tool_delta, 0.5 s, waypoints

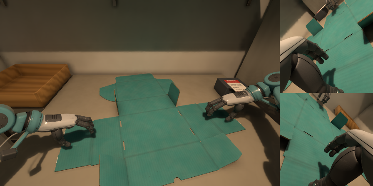R 340 409 403, -26 97 3, -96 -26 11, 72, tips 15 3 125, 21 91 125, 4 91 125. L -217 403 292, 22 97 13, -83 26 -50, 73, tips 15 -3 124, 21 -91 125, 4 -91 125. Base. Head 0 36. Camera 450, 0 58 81, 100 0 0

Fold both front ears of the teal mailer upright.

R501497517500500500499t500501500i500500501m500500500 L525492526500499496499t501500500i500500501m500500500 B500500500 E500501
